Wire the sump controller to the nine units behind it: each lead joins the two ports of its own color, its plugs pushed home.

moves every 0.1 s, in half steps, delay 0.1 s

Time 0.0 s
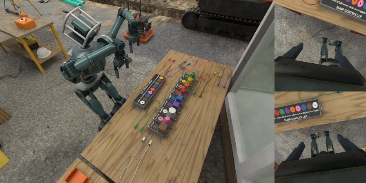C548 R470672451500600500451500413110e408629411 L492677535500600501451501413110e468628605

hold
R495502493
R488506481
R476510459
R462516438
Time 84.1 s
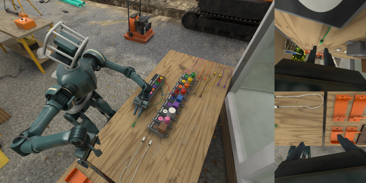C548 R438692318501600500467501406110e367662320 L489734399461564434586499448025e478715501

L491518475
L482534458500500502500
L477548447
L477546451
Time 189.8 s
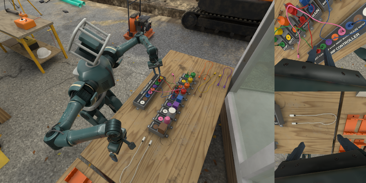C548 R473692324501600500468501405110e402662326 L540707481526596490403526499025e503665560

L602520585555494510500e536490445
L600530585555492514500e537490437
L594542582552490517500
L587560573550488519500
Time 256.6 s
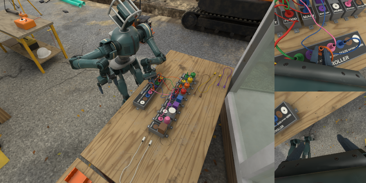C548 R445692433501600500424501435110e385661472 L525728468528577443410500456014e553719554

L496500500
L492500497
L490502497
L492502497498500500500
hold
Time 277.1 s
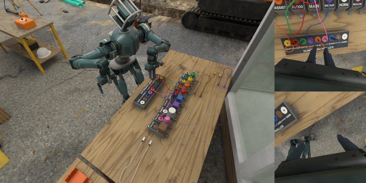C548 R445692433501600500424501435110e385661472 L522703470501598479422488439025e558676542

hold
hold
hold
hold
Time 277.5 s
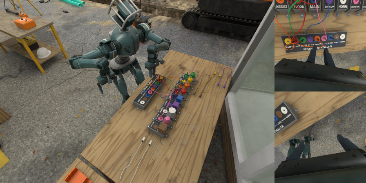C548 R445692433501600500424501435110e385661472 L522701470500598479423487437025e558674542

hold
B501502494
B502507482
B503513467
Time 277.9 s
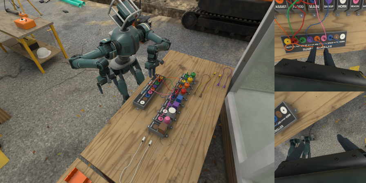C548 R444692433501600500423501436110e385661472 L521701469500598479422487438025e558674542

B505518454
B506522443
B507525434
B508527429
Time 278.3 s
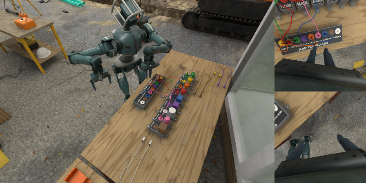C548 R430692441501600500414501448110e378661486 L512701466497598480414487450025e559674533

B509527428
B509527430
B508525434
B506522442
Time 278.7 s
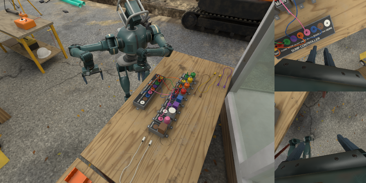C548 R413692456501600500405501468110e371661511 L498701462493598481405487470025e558674518

B505517453
B504513465
B502507480
hold
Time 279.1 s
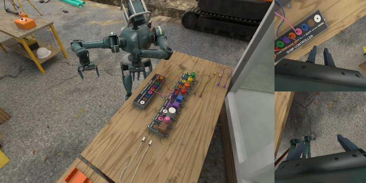C548 R404692467501600500402501481110e370661529 L489701462490598482402487483025e556674508

hold
hold
hold
hold
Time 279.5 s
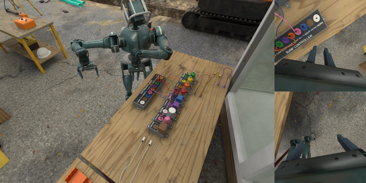C548 R403692467501600500402501481110e370661531 L488701462490598482402487483025e555674508

hold
L514498499502494502500
L532494501503488506500
L558490502505478515500e569498509
L582486502506470519500e593496516
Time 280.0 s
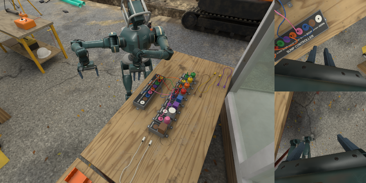C548 R403692467501600500402501481110e370661531 L492700462489598483403485479025e558675508

L602480502508462523500e602514523
L614482502509456525500e601526533
L620486502509454527500e600530540
L620490502509454527500e596528548
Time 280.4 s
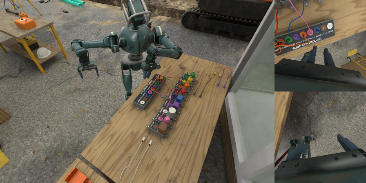C548 R403692467501600500402501481110e370661531 L513697462477596483417472452025e580677513

L620498502509454527500e593530558
L620502502509454527500
L620508502509456525500
L620510502509456525500
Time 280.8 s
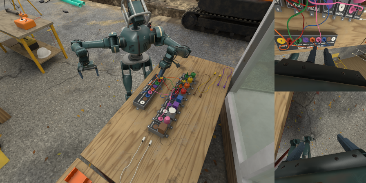C548 R403692467501600500402501481110e370661531 L539696462463591479446461426025e600684525

L620510502509454527500
L621508500509454527500
L621508500509454527500
L621508500509454527500
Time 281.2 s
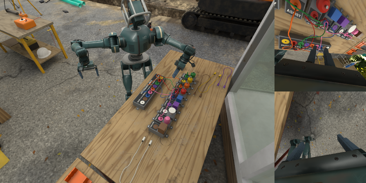C548 R403692467501600500402501481110e370661531 L566697462454584471483460410025e613689540

L621510500509456525500
L621514500509456525500
L612528502509454527500
L604544501509454527500
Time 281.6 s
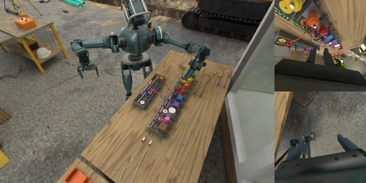C548 R403692467501600500402501481110e370661531 L589699462449578462517466407025e620691552

L595564500509454525500
L587580499509454525500
L582588500509454525500
L578588500507456525500
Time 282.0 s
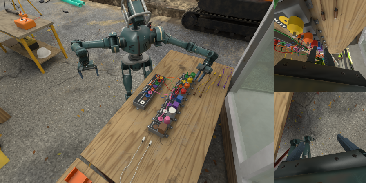C548 R403692467501600500402501481110e370661531 L611711462449570450553480418025e622696561

L568580499508464521500
L556566500507472515500
L538544500503482508500
L522526500502490504500
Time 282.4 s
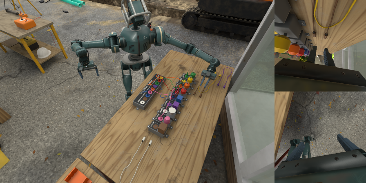C548 R403692467501600500402501481110e370661531 L629731462454565439578498438025e622701564

L508512501
hold
L500498500500500500500
hold
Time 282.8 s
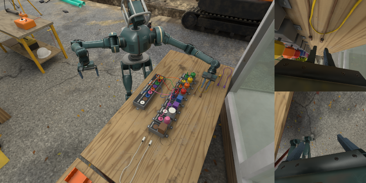C548 R403692467501600500402501481110e370661531 L632734462455564438581500442025e621702563

L498502498
L493514485500498500500
L487528472500496500500
L478542460500496500500
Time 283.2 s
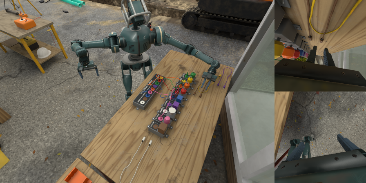C548 R403692468501600500402501481110e370661531 L631735461456564438582500442025e621702563

L476552457500496500500
L481544468
L490528481
L497512492
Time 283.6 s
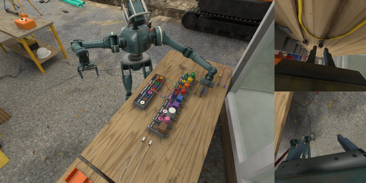C548 R403692467501600500402501481110e370661531 L627744454457564437583500444025e616706556

L498504498
hold
hold
hold
hold
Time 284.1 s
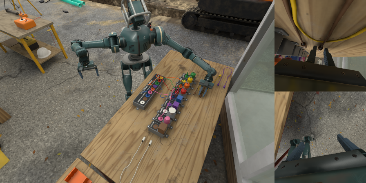C548 R403692467501600500402501481110e370661531 L626747452457564436583500444025e616707554

hold
hold
hold
L500498500500498500475
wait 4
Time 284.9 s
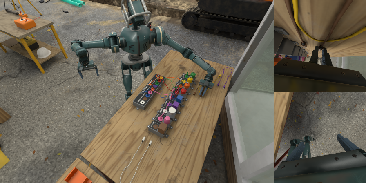C548 R403692467501600500402501481110e370661531 L626746452458564436583500445014e616707555

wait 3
L503492508
L508484517
L517484532
L524492545
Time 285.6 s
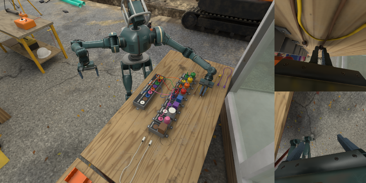C548 R403692467501600500402501481110e370661531 L627745454458564436583500445013e617707557

L529496553
L528498555
L525502551500502500500
L522506542
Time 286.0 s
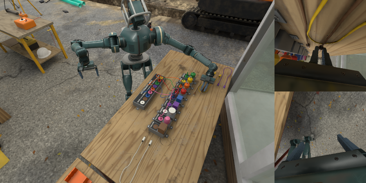C548 R403692467501600500402501481110e370661531 L633744465458564436584500445013e621706567

L515510528
L509512515
L503508506
L502504502
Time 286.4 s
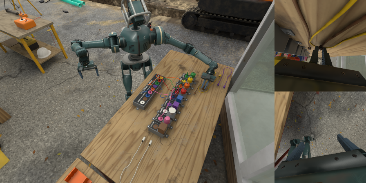C548 R403692467501600500402501481110e370661531 L636746471457564436583500444013e622705572

hold
hold
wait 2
L500500500500500500512
hold
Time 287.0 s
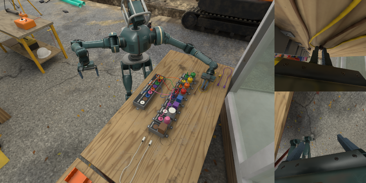C548 R403692467501600500402501481110e370661531 L636746472457564436583500445013e622705572

hold
hold
L500494502498500498500
L503484506498502496500
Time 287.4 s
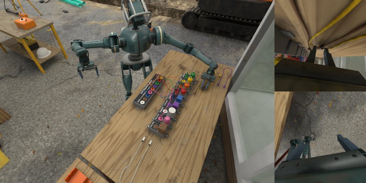C548 R403692467501600500402501481110e370661531 L636746472457564436583500445025e622705572

L507472511499508490500
L509460515496514479500e512472515
L509454515493522471500e512466519
L507452515492528463500
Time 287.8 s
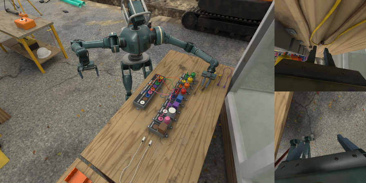C548 R403692467501600500402501481110e370661531 L638740474459567437580492440025e624702574

L505454511492532457500
L503456508495534455500
L505454509494534457500
L509454509496534457500
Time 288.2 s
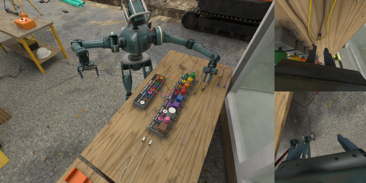C548 R403692467501600500402501481110e370661531 L639731476466573441561469427025e626696577

L516456506497534455500
L522458500499534456500
L530458497503532454500
L537456496507532454500
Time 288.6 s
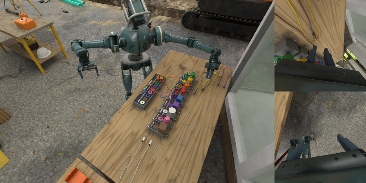C548 R403692467501600500402501481110e370661531 L642721477478581446527452417025e627692575

L541456494509532455500
L545456495510530457500
L545456495512530457500
L545454493516530457500
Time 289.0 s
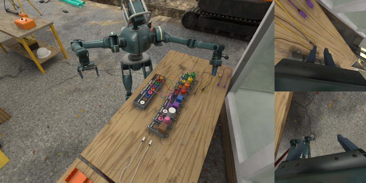C548 R403692467501600500402501481110e370661531 L651710476498589454485455412025e626688566

L547454493520530458500
L547456495524530458500
L546464503528530463500
L547474513532528467500
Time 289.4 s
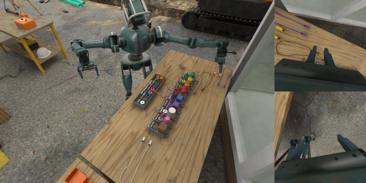C548 R403692467501600500402501481110e370661531 L661700474518592466453478414025e623681555

L547490527535528469500
L544504537541530474500
L544514545544528480500
L543516549546526485500
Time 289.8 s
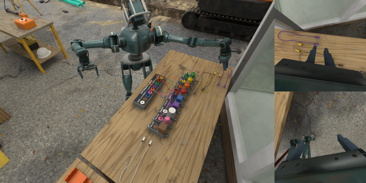C548 R403692467501600500402501481110e370661531 L672697479535593486434513426025e620674549

L539518548546528487500
L532522545545530491500
L520528538545532497500
L505532531544534501500
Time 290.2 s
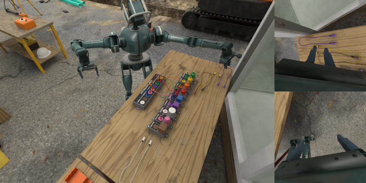C548 R403692467501600500402501481110e370661531 L680701490544589510424542451025e618673546

L493536527542536502500e505514509
L489538527542538506500
L487540525541538508500
L486540523539536510500
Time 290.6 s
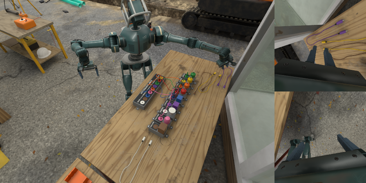C548 R403692467501600500402501481110e370661531 L680709496548584526415552489025e619676548

L484540522541536512500
L486540523541536512500
L485540525541534514500
L485542525541534516500
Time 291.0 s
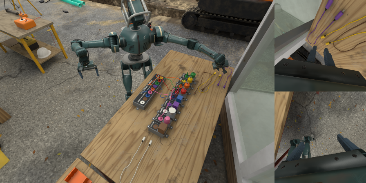C548 R403692467501600500402501481110e370661531 L676718501551577538414543528025e620681550

L486542523541534516500
L484542522542532518500
L486540523539528516500
L486538521531524515500
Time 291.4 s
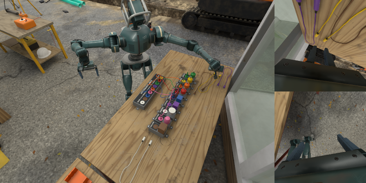C548 R403692467501600500402501481110e370661531 L674726505553571547420522556025e620685551

L488530519521518510500
L493520513514510505500
L497512508506504503500
L498506502
